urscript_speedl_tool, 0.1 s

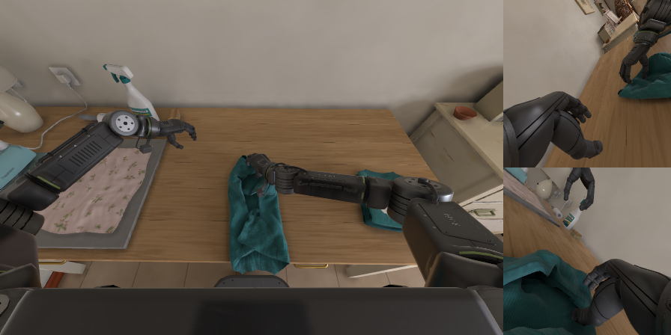R 3 578 403, -21 92 32, -52 -39 76, 40, tips 13 13 104, 18 66 105, 4 66 106, -11 67 102, -24 68 92. L -226 466 442, 20 97 15, -76 25 -60, 40, tips 12 -13 104, 18 -66 106, 3 -66 106, -10 -66 102, -23 -67 91. Base. Head 0 54. Camera 1403, 0 81 58, 100 0 0

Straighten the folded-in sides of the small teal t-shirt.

speedl(in_tool([0.000, 0.000, 0.000, 0.00, 0.00, 0.00]), a=5) # right
rq_move(141) # right
set_thumb([-0.001, 0.025, 0.000]) # right
set_index([0.000, -0.022, -0.002]) # right
set_middle([0.000, -0.030, 0.000]) # right
set_ring([0.000, -0.028, 0.000]) # right
set_little([-0.001, -0.019, 0.000]) # right
speedl(in_tool([0.000, 0.000, 0.000, 0.00, 0.00, 0.00]), a=5) # left
rq_move(129) # left
set_thumb([0.000, 0.000, 0.000]) # left
set_index([0.000, 0.000, 0.000]) # left
set_middle([0.000, 0.000, 0.000]) # left
set_ring([0.000, 0.000, 0.000]) # left
set_little([0.000, 0.000, 0.000]) # left
set_base([0.000, 0.000, 0.00])
set_head([0.00, 0.00])
